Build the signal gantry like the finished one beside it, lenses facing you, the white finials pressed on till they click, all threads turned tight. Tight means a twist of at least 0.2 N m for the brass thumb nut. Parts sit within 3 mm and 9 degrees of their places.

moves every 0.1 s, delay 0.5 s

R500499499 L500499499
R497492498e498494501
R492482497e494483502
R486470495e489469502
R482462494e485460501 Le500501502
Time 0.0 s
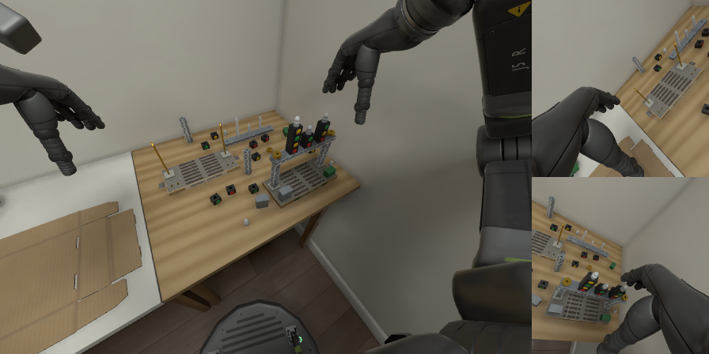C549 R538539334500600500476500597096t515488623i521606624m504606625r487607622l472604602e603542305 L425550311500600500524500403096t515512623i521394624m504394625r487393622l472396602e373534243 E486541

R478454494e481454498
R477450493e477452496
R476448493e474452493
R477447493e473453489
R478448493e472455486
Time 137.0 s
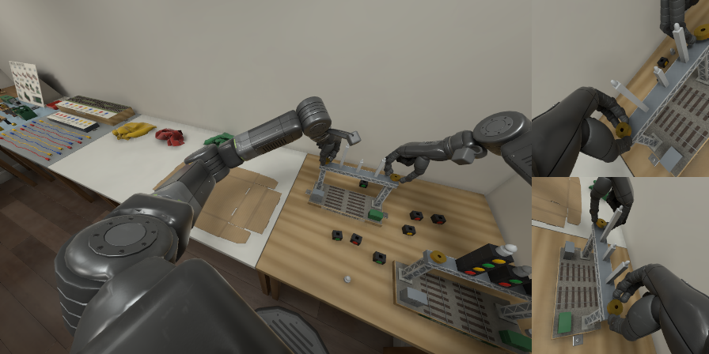C546 R595602347493600498444497583026t515527624i523567625m506568625r490540565l479539559e601555253 L547603367500600500430500428018t515470624i524438625m506437625r490457556l478459551e456582342 E540543

R500499499500506500500e505495496 L499500501499495494500t501500500i500501500m500501500
R500499499500506500500 L499499501498484493500t500501500i500499500m500499500
R499498498500502500500 L499499500499470495500t500501500i500498500m500498500
R499498499500498500500 L500498498500460498500t499501500i500497500m500497500
R500499498500497500500 L501498498500456500500t500502500m500497500e536502497
R500499498500497500500 L501498498500455500500i500498500
R500499498500497500500 L501499498500455500500i500499500e543497495
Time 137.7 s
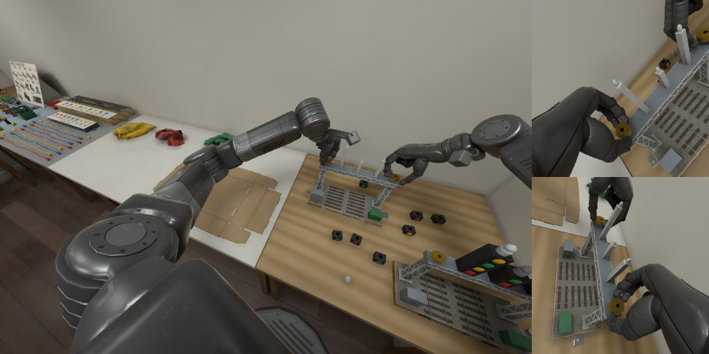C546 R595603347493600499447497585029t515525625i523568625m506568625r490540566l479539559e602555252 L547603368504600499433502426019t515472624i523438625m506437625r490457556l478459551e455582341 E540543

R499499499501497500500 L501499497500464500500e533491499
L501498498501481501500t500499500i500499500r500501502l500501501
Lm500499500r500503503l500502505
Li500499500r500502506l500501504
Li500499500r500501504l500501503
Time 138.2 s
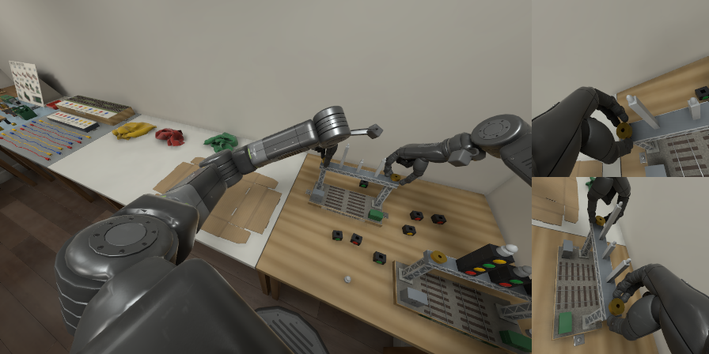C546 R595603346493600498447498584028t515525625i523568625m506568625r490540566l479539559e602554252 L547603368508600502491503400026t514475624i524434625m506433625r490457556l478459551e467585340 E540543

R500499498500501500500t500504500i500497500m500497500 Lt500497500i500502500m501502500r500500507l501501505
R500499498499504500500t500507498i500497499m500497499 L500499499500504500500t501494499r500500505
R500499498499509500500t502524493i499489497m500489496r500500498l500500499 L500499499500510500500t502478493i499510497m500510496r500499501l501500502
R499498499500521500500t504539482i498481493m499482491r500500497l500500497 L499498499500521500500t505461482i497519493m499518492r500500497l501499498
R499498499501532500500t506543477i497479491m499481490r500500497 L498498500500532500500t506458477i497520492m499519490r500500497
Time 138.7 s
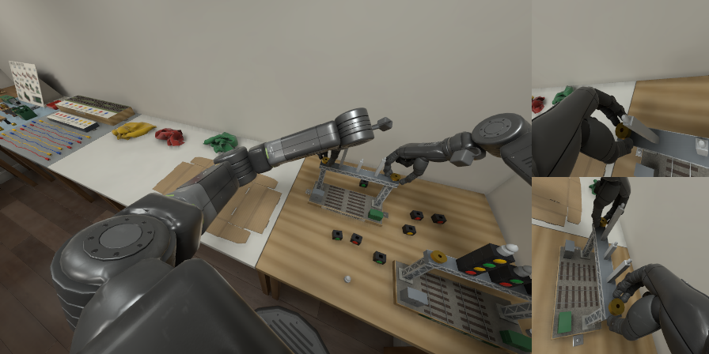C546 R594603346493600499444497583028t515525625i523568625m506568625r490540566l479539559e602555252 L547603368506600505524503403026t515474624i524433625m506432625r490460559l478460554e475582339 E540543

R499498499501537500500t506541478i497479492m499482491r500500497l501500497 L498497501500537500500t504463481i498516494m499517492r500500497l501500497e464495506
R500497500501538500500t506536482i497481493m500485494r500500497 L498497501500538499500t503464482m499517492r500500497l500500498
R501497501501537500500t505532485i497484494m500487495r500500497l500501498e499468498 L499497502500537499500t501467484i498515494m498516493l500500498
R501497501501536500500t505526490i496487496m501491497r500500497l500500498 L500497502500536499500t500472488i498512496m499513495r500500497l500500498
R501497501500537499500t504519493i497491497m501495498l500500498 L500497503501537499500t499478492i498509498m500510497l500499498
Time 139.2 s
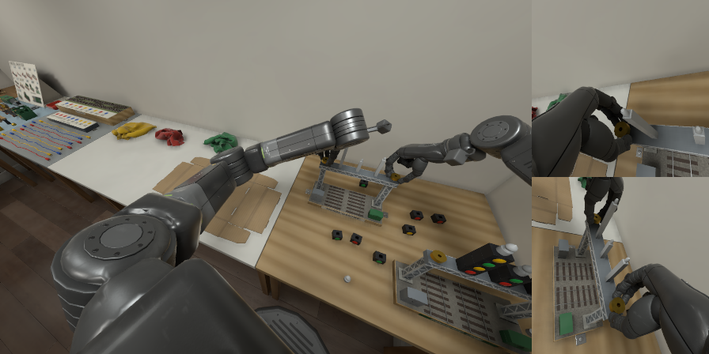C546 R594603346493600499457498590017t515531624i524563625m506563624r490540565l479539558e605554249 L547603367507600504509503400016t516468623i523438624m506436624r490459564l479461558e471583340 E540543

R501497501500539499500t504512496i498494498m501498499r500501497l500501498 L500497503501538499500t498482493i499507498m501508497r500499497l500499498
R500497501500540499500t503509498i498496499m501500500l500501498e479484520 L500497503500540499500t498484495i499505499m500506498l500499498
R500497501501540499500t503507498i499497499m501501500 L501497502500540500500t497488496i500503499m500504498
R500498500500541499500r499501499l500501499e473493524 L501497501501540499500t497490497i500501499m500503499r499499499l500499499
R500498500500541499500t503512497i499495499m500499500 L500498501501540499500t496490497m500502499l500499499
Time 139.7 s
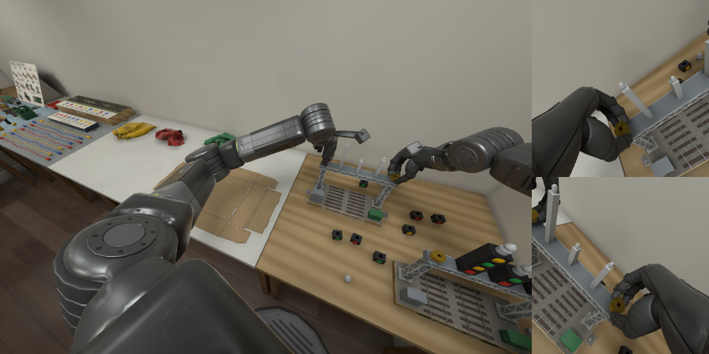C546 R595603346493600504519497598015t514532624i524563625m505561624r490540560l479540554e609541244 L547603368507600498448502415015t517467623i524438624m505436624r490460560l479461554e455581343 E540543

R500498500500530499500t504518495i498492498m500495499r500502499 L500498501500530499500t497486496i499503499m500504499r499499499
R501498500500516499500t505523492i498490496m500492497 L501498501500515499500t498480493i499507498m499508497r500499499
Rt506522493i498490497 Lt499474490i498511497m499512495
R501498500500501500500t506520493i498492497m500494497 Lr500499500
Rt505519494m500495498 Lt499474490
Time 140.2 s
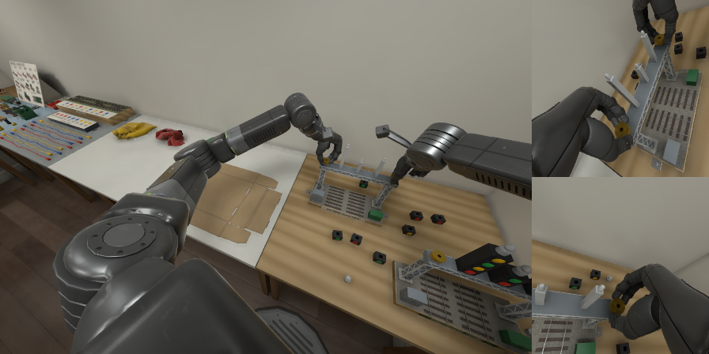C546 R595603346497600507577497564018t514530624i524563625m506563624r490541557l478541552e599534253 L547603368504600494406502467017t516470624i524438624m507436624r490459557l478459552e450578343 E540543

R500499499t505518494 L500499499500500500500t498475491
Lm500510496
Lt498475490
hold
R500499499 L500499499
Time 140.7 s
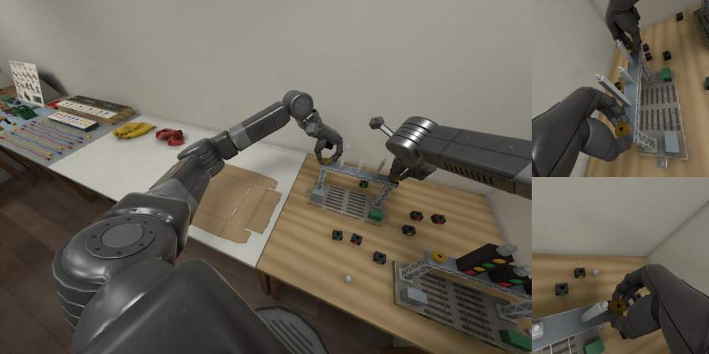C546 R595603346500600508592497540017t514530624i523563625m506562624r490543556l478542551e593535258 L547603368504600493400503493016t516469624i524438624m506437624r490458556l478458551e453578343 E540543

hold
hold
hold
R501498500500496500500t504516495m500495498 L501498501500496500500t500478492i499508497
R502497501500490500500t502507498i499496499m500498499 L502498502501490500500t500490497i500504499m500505498
